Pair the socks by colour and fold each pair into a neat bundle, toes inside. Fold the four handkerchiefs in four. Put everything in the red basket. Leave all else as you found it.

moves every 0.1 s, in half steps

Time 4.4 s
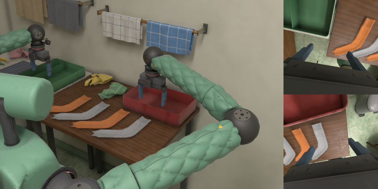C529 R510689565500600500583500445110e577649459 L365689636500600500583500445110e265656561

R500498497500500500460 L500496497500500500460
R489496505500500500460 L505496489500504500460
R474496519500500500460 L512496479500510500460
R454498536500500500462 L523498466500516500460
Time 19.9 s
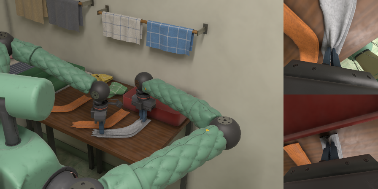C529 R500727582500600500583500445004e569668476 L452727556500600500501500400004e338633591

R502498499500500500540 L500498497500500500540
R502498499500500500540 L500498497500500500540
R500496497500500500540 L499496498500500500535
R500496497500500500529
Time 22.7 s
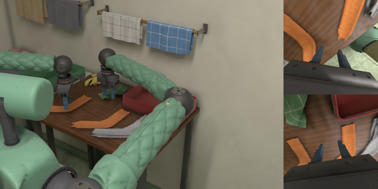C529 R454709612500600499583500445045e533658510 L406709587501600499501499400045e283646573

R428500544 L426500544e443544469
R428502544 L426502544e445546468
R428504544 L426504544e449544468
R430506543 L427506543e455540468
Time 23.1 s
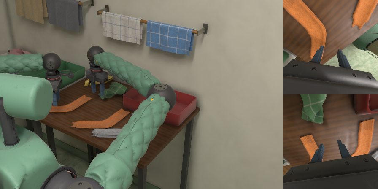C529 R439711621500600499583500445045e517658519 L390711596500600499501499400045e270656565

R433508544 L432508542
R434514542 L434514542
R435530540 L436530541
R438540537 L439538539
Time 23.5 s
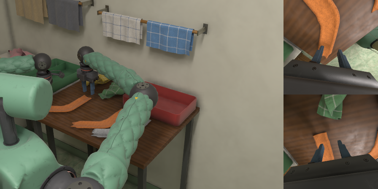C529 R425716631500600499583500445045e500661526 L376716605500600499501499400045e261665558

R451538531 L451536531
R464528521 L464528521
R483512510 L483512510503500500500
hold
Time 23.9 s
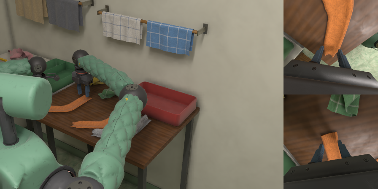C529 R418721635500600500583500445045e490665529 L370721610500600500501500400045e257670554

hold
hold
R499506496502500499493 L500506497500500500493
R499516496 L499516498
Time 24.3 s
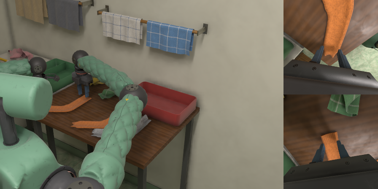C529 R418722635500600500583500445038e490665529 L370722610500600500501500400043e257670554

R502520496500500500493 L500520497
R502520496 L500518497500500500493
R502518496500500500497 L500518497500500500492
R502516496 L500516497
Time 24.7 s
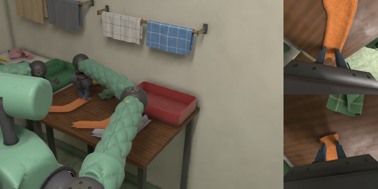C529 R419727635500600500583500445029e490668530 L370727610500600500501500400030e256671554

L500510497
R500500497
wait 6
R500498497 L500498497
R500500497 L500500497
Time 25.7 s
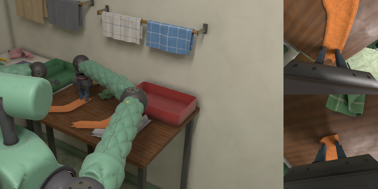C529 R419728635500600500583500445029e490669530 L370728610500600500501500400030e256671554

R500502497 L500502497
R500504497 L500502497
hold
R500502497
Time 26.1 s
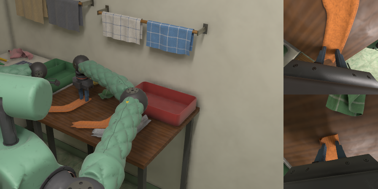C529 R419728635500600500583500445029e490669530 L370728610500600500501500400030e257671554

hold
L500502497
hold
hold
R500502497500500500493 L500502497500500500493
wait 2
R500502497500500500493 L500502497500500500493
